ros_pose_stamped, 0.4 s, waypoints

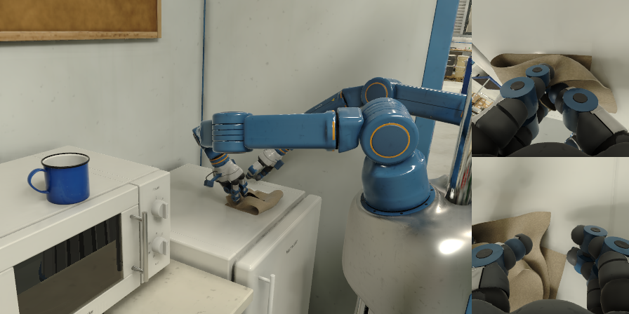R 601 258 919, 24 58 -78, 75 -63 -23, 40, tips 0 -31 116, 15 31 117, -15 31 117. L 486 352 898, -8 -46 -88, 82 47 -32, 0, tips 0 5 116, 19 -5 118, -17 -9 120. Camera -715 722 1426, 91 -27 -31, -27 -96 5
right_pose: {position: {x: 0.6009, y: 0.2580, z: 0.9193}, orientation: {x: -0.870, y: -0.365, z: -0.237, w: 0.233}}
right_gripper: {position: 0.0401}
right_thumb: {thumb_x: 0.0000, thumb_y: -0.0314, thumb_z: 0.1158}
right_index: {index_x: 0.0153, index_y: 0.0315, index_z: 0.1172}
right_middle: {middle_x: -0.0154, middle_y: 0.0311, middle_z: 0.1174}
left_pose: {position: {x: 0.4861, y: 0.3524, z: 0.8975}, orientation: {x: 0.460, y: 0.855, z: -0.228, w: 0.076}}
left_gripper: {position: 0.0000}
left_thumb: {thumb_x: 0.0000, thumb_y: 0.0046, thumb_z: 0.1160}
left_index: {index_x: 0.0188, index_y: -0.0050, index_z: 0.1182}
left_middle: {middle_x: -0.0171, middle_y: -0.0088, middle_z: 0.1199}

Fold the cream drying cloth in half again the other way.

right_pose: {position: {x: 0.5956, y: 0.2820, z: 0.8933}, orientation: {x: -0.853, y: -0.375, z: -0.306, w: 0.193}}
right_gripper: {position: 0.0325}
right_thumb: {thumb_x: 0.0000, thumb_y: -0.0267, thumb_z: 0.1145}
right_index: {index_x: 0.0153, index_y: 0.0276, index_z: 0.1160}
right_middle: {middle_x: -0.0154, middle_y: 0.0261, middle_z: 0.1163}
left_pose: {position: {x: 0.4861, y: 0.3525, z: 0.8974}, orientation: {x: 0.460, y: 0.855, z: -0.228, w: 0.076}}
left_thumb: {thumb_x: 0.0000, thumb_y: -0.0116, thumb_z: 0.1035}
left_index: {index_x: 0.0150, index_y: 0.0070, index_z: 0.1107}
left_middle: {middle_x: -0.0149, middle_y: 0.0063, middle_z: 0.1105}
